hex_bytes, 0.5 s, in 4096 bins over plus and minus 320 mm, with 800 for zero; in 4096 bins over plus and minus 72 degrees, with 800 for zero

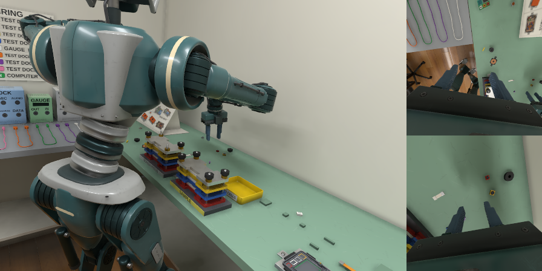R 85 350 1148, 8 99 11, 89 -12 43, 44. L -381 141 1198, 0 100 1, 96 0 28, 72. Base. Camera 1269, 3 29 96, 99 -11 0

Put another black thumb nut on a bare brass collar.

8599888B67847EA1F298D800800800800800800576800800800
